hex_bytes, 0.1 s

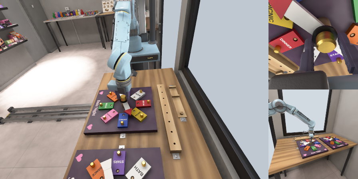R -78 407 453, 0 100 0, -96 0 28, 38. Base. Camera 471, -6 62 78, 99 10 0

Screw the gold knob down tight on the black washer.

7C98087FF8007FD52D7A8800800800
